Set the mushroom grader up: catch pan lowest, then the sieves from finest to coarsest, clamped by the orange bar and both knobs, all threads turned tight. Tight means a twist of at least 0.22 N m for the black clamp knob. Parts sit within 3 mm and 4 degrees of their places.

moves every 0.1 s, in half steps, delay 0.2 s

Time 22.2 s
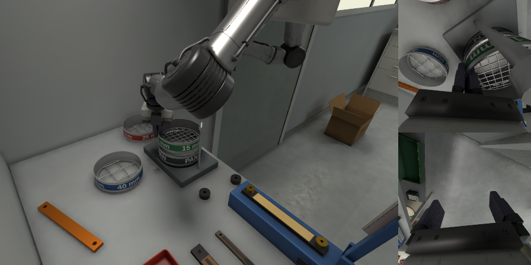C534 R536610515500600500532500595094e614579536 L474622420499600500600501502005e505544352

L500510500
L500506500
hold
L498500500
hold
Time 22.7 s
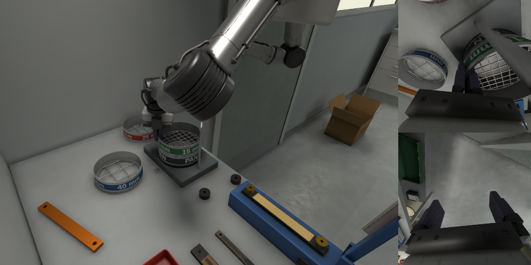C534 R537610515500600500532500595094e614579536 L474625420500600500600500502005e505545352

hold
L500500500500500500521
hold
hold
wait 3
L500496500
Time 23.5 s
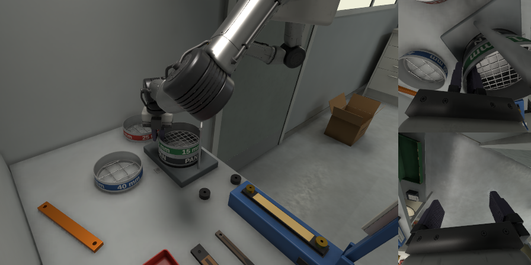C534 R536610515500600500532500595094e614579536 L474625420500600500600500502023e505545352

L500478500
L498452500500498500504
L490424506500492500500
L480410516500484500500
L457422533500466500500e469486517
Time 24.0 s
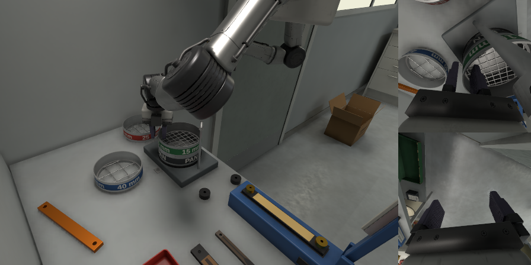C534 R537610515500600500532500595094e614579536 L474619420500600500600500503026e504541350

L437450548498450500500
L426494558500442500500
L428534558500440500500
L431568555500440500500
L431584555500442500500
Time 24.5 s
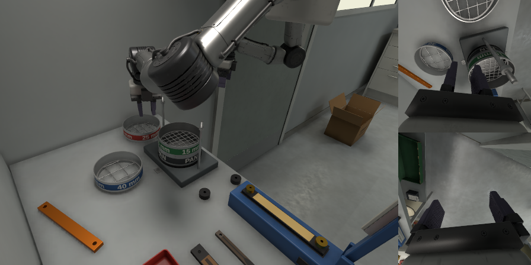C534 R536610515500600500532500595094e614579536 L460607430500600500592500540030e496545361

L431588553500446500500
L437582548500450502500
L452566537500460502500
L469546525500474502500
L483524510500486502500
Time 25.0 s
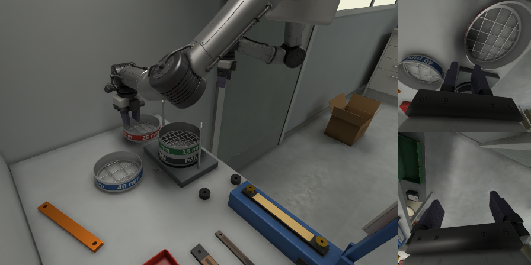C534 R536610515500600500532500595094e614579536 L443627443501600500562500578030e493556386

hold
hold
hold
hold
hold
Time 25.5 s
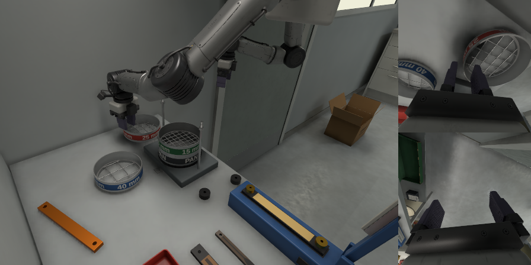C534 R536610515500600500532500595094e614579536 L440631446500600500555500583030e493557390

hold
L500516500
L500534500
L502546500
L500546500
L500538500
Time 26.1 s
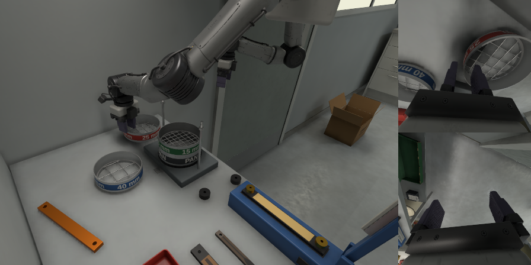C534 R537610515500600500532500595094e614579536 L440637446500600500555500583030e493559393

L500528500
L500514500
hold
hold
L500500500500500500470
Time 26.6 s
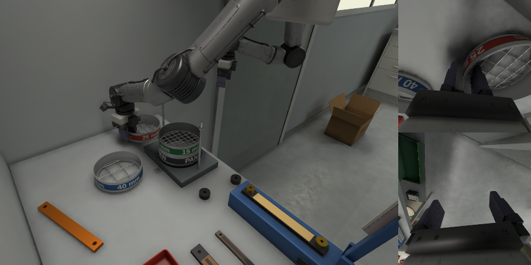C534 R536610515500600500532500595094e614579536 L440643445500600500555500583030e494560397

hold
hold
hold
hold
hold
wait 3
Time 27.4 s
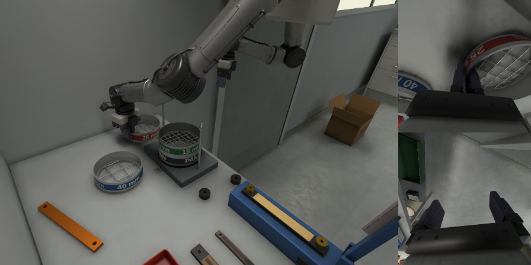C534 R536610515500600500532500595094e614579536 L440643446500600500555500583005e494560397

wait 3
L500476500
L500448500
L501412496502504500500
L506388491502506500500e484468432
L510374486500508498500
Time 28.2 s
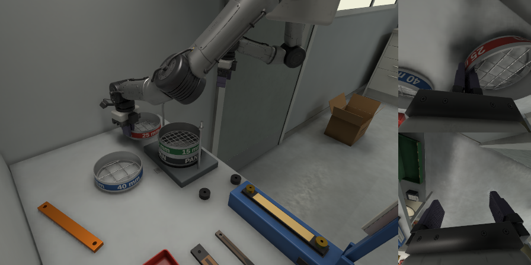C534 R537610515500600500532500595094e614579536 L440636446500600499555501583005e493558391

L515370483500510498500
L514368485500512498500
L516370483500512498500
L517374482500512498500
L522386477500516498500
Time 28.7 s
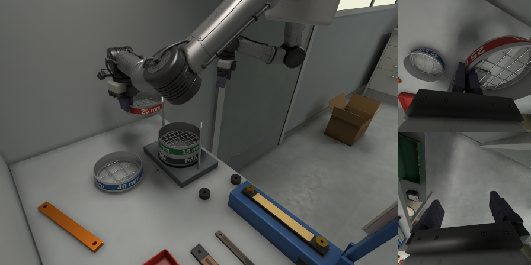C534 R537610515500600500532500595094e614579536 L443604442500600500563501578005e490548374

L540420463500528498500
L561454445500542498500
L582484426500554498500
L594496420500560498500
L592510426500558498500
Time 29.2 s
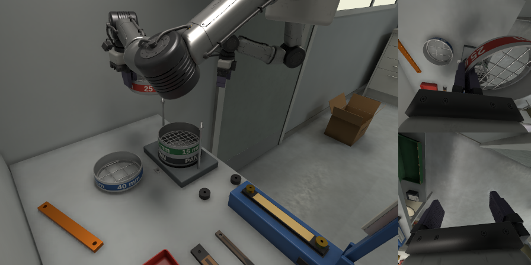C534 R536610515500600500532500595094e614579536 L454583432500600499580501560005e493538357

L578526441500550498500
L553562462500532498500
L530592479500518498500
L515602491
L507592498500504498500
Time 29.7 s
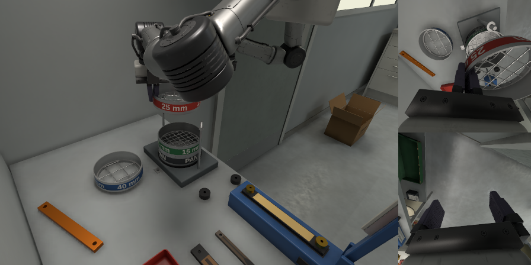C534 R537610515500600500532500595094e614579536 L474594417500600499598500521005e504533343

L502568499e505522514
L500544498
L498520500
L500506500
hold
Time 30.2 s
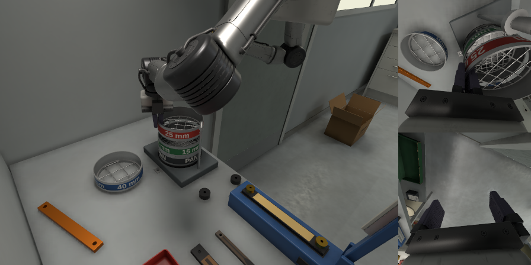C534 R536610515500600500532500595094e614579536 L474610416500600500598500520005e506538346

hold
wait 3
L501502502
L501506504
L501512504
L500514502
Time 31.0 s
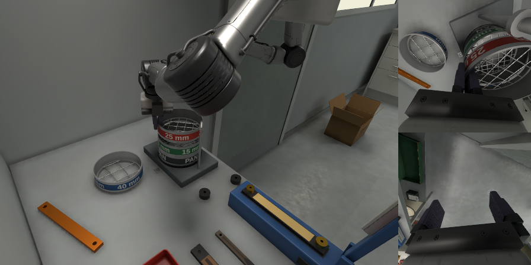C534 R537610515500600500532500595094e614579536 L475611417500600500598500520005e506539346

L500516500
L500514498
L500510500
L500506500
hold
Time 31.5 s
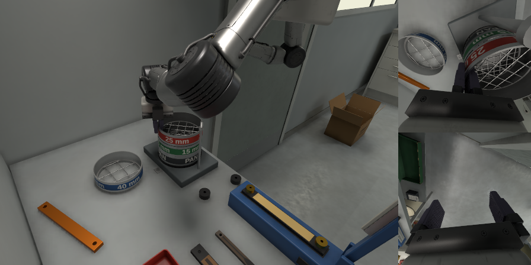C534 R537610515500600500532500595094e614579536 L475615417500600500598500520005e507541347

hold
hold
L500502500500500500521
hold
hold
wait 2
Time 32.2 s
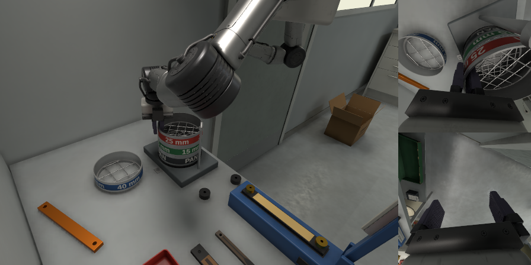C534 R536610515500600500532500595094e614579536 L475616417500600500598500520018e507541348

hold
L500486500
L500464500
L496442499500502500504
L488432497500508500500
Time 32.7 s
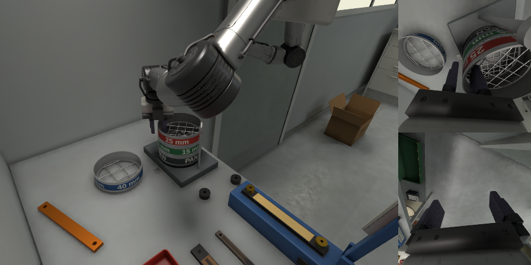C534 R537610515500600500532500595094e614579536 L475612417500600500598500520026e506539347

L472446495500520500500
L449480491500536500500
L424520489500552500500
L406550487500564500500
L399568485500572500500
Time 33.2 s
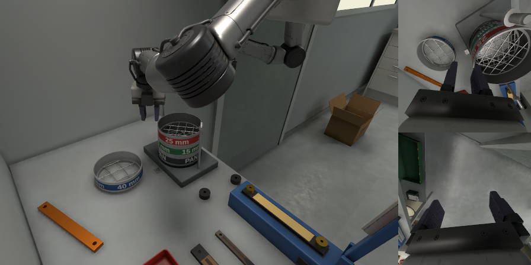C534 R537610515500600500532500595094e614579536 L465604415500600500600500495030e502534346

L395576482500574500500
L401580484500570502500
L411582486500562502500
L429572489500552502500
L449554491500538502500
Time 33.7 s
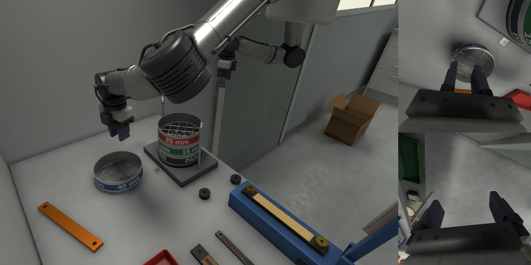C534 R536610515500600500532500595094e614579536 L439623411500600500579500439030e493541361

L468532494500522502500
L486514497
L498504500500502500500
hold
hold
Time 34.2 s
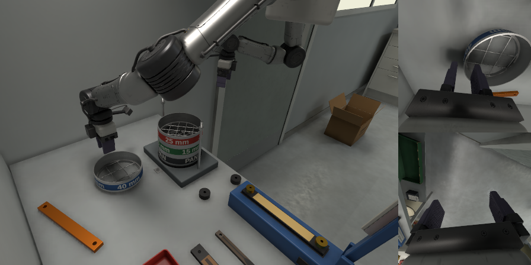C534 R536610515500600500532500595094e614579536 L432631410500600500566500425030e490544369

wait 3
L500518500
L500534500
L502546500
L500546500
L500538500
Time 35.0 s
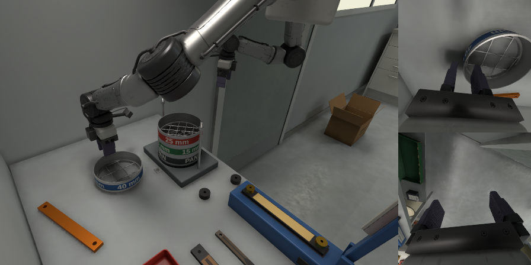C534 R536610515500600500532500595094e614579536 L432636410500600500566500425030e490547372

L498528500
L498514500
L500506500
hold
L500500500500500500470
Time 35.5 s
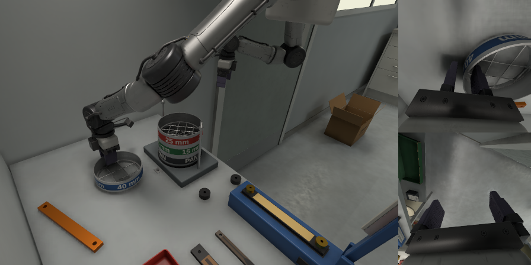C534 R536610515500600500532500595094e614579536 L432643410500600500566500425030e490550377

hold
hold
hold
hold
hold
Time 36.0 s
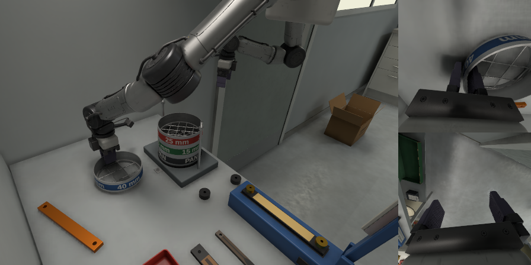C534 R536610515500600500532500595094e614579536 L432643410500600500566500425008e490550377

hold
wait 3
L500476500
L502450500
L506416500500494500500
L516394504500488500500
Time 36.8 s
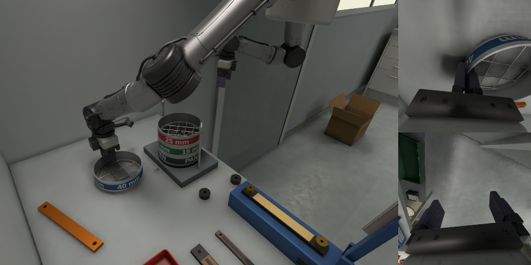C534 R537610515500600500532500595094e614579536 L432640410500600500566500425005e490548373

L525380508500484500500e501444428
L531376510500480498500e502442435
L534378511500476498500e504446443
L540388512500474498500
L562418517500462498500
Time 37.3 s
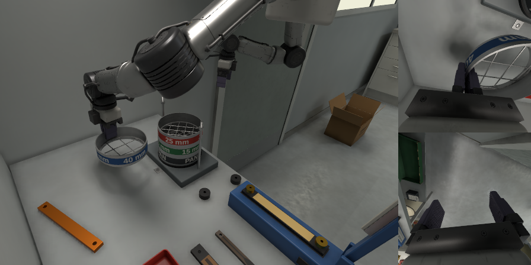C534 R536610515500600500532500595094e614579536 L438612411499600500576501434005e492534356

L585448521500448498500
L610474523499436498500
L618486523499434498500
L608498521500440498500
L589508516500452498500
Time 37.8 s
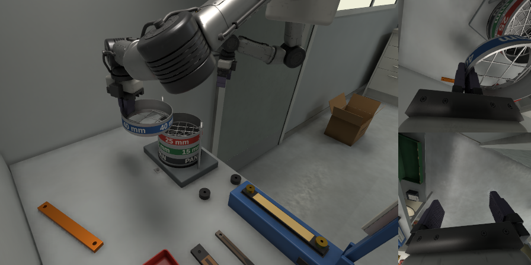C534 R537610515500600500532500595094e614579536 L458596416499600500596501472005e498531347

L558520508500470498500
L528526505500486498500
L510520502
L502508500
hold
